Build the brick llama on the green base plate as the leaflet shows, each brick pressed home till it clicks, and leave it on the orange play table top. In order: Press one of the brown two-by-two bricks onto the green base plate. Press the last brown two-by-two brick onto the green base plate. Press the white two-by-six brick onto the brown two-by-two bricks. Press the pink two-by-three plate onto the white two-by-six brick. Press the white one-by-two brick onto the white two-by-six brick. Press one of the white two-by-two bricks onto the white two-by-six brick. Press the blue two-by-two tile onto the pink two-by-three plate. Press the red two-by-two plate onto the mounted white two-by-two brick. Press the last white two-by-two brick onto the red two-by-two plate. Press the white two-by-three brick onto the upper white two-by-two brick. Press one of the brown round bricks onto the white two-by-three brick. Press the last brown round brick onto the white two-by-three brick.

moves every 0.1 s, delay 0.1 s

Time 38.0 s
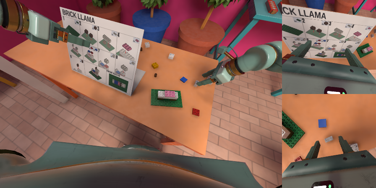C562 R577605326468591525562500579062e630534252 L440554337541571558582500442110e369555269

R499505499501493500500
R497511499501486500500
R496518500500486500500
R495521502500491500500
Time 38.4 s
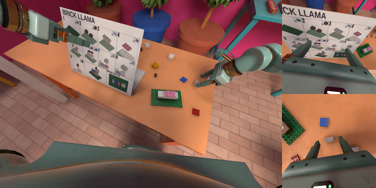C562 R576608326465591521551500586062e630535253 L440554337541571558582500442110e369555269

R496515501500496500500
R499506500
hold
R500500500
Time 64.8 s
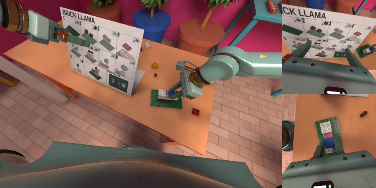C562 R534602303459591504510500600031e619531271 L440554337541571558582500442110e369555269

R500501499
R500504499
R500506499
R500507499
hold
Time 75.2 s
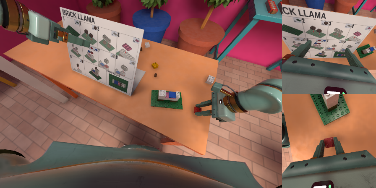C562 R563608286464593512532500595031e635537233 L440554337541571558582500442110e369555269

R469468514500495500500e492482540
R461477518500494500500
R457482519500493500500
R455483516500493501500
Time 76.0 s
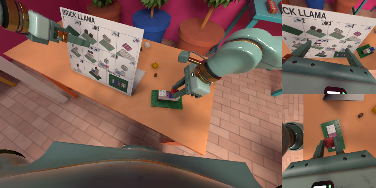C562 R528589300464593504513501599031e616524275 L440554337541571558582500442110e369555269

R477514510
R492520504501499501500
R499514501
hold
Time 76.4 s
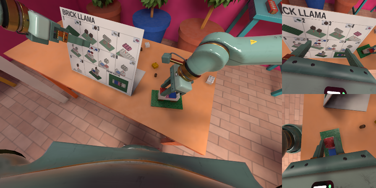C562 R522595303463593503509500600031e610526281 L440554337541571558582500442110e369555269

hold
hold
R501500499
hold
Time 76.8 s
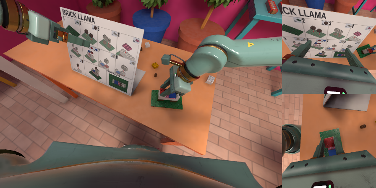C562 R522596303463593504510500600031e610527281 L440554337541571558582500442110e369555269

hold
hold
R500502501
R500504502
R500505501
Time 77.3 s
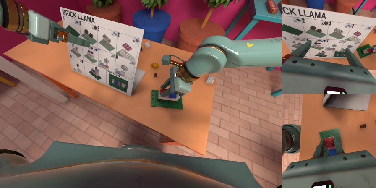C562 R522597303463593504509500600031e610528281 L440554337541571558582500442110e369555269

R500506500500501500500
R500506500
R500506500
hold
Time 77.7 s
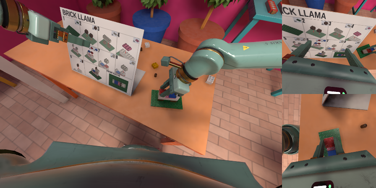C562 R522598304462593504510500599031e610529282 L440554337541571558582500442110e369555269

R500505499
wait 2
R500506500
R500507500
R500508500
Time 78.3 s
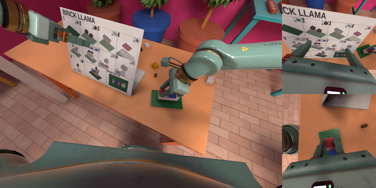C562 R522599304462593504510500599031e610529282 L440554337541571558582500442110e369555269

hold
hold
R500504500
R500501500499500500515
R500500500
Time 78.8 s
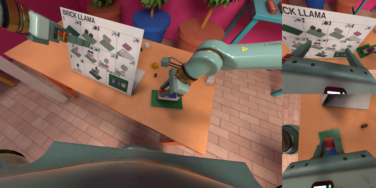C562 R522599304462592504510500599031e610529281 L440554337541571558582500442110e369555269

hold
hold
R500497499
R501487501
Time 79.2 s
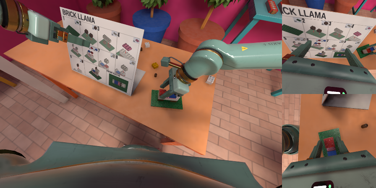C562 R522599304462593503510501599046e610529281 L440553337541571558582500442110e369555269

R501478506501502500516
R504480522501509501500
R508488538502515502500
R510498548502518503500
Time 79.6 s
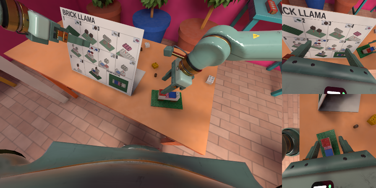C562 R523592310462592508519500598062e610526281 L440553337541571558582500442110e369555269

R510505551502520503500e497505504
R510508551502520503500e493506507
R511509552503520503500
R511509552503520503500
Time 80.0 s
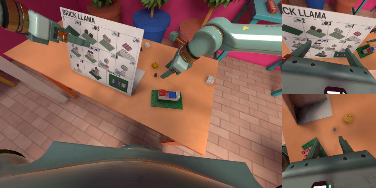C562 R528594332462590521546499589062e609528282 L440554337541571558582500442110e369555269

R512509552503520502500
R511509552503520502500
R511509551503520503500
R512509551504520503500
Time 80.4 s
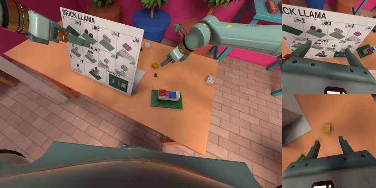C562 R532598354467588534570498572062e603533287 L440554337541571558582500442110e369555269

R512508548504519502500
R509507540503516502500
R506505529502512502500
R504502515
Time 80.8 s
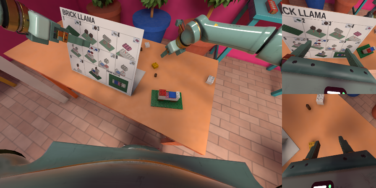C562 R537601373474586545585499552062e595538292 L440554337541571558582500442110e369555269

R502500505501502500500
hold
R499500499
hold
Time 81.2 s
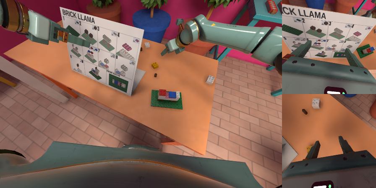C562 R537602376475585546587498549062e593539293 L440554337541571558582500442110e369555269

B502506500
B507518500
B511530500
B515539499
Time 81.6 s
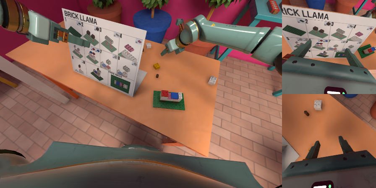C562 R537602376475585546587499549062e594539293 L439553337541571558582500442110e370555268

B517545499
B517546499
B516543499
B514536500
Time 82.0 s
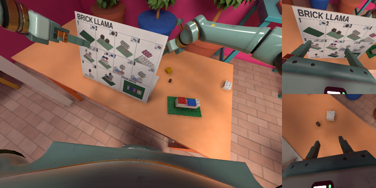C562 R537602376475585546587498549062e596539292 L440554337541571558582500442110e372555268

B510527500
B505514500
hold
hold
